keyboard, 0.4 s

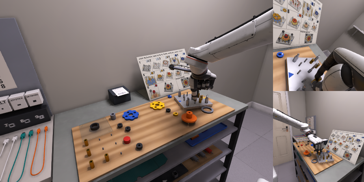R 300 378 704, 5 100 9, 57 -10 82, 0, tips 22 52 176, 23 81 178, 9 64 89, -14 61 80, -31 59 72. Base. Camera 1257, -3 42 91, 100 8 0

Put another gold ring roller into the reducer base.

> f10 s1
